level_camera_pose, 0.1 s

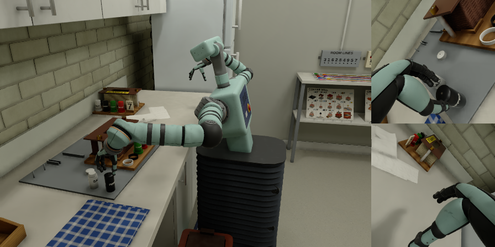R 74 447 1845, 0 100 0, -95 0 30, 81, tips 13 -10 103, 18 89 104, 3 90 105. L -283 548 898, 0 100 0, 86 0 -51, 39, tips 12 -14 105, 20 -66 106, 5 -66 105. Base. Camera 640, 0 38 93, 100 1 0
R519612711500600500405500530081t500500500i500500500m500500500 L429637474500600500586500449039t500500500i500500500m500500500 B500500500

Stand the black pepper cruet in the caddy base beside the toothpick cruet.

L429637474500600500586500449043t500501500i500498500m500499500
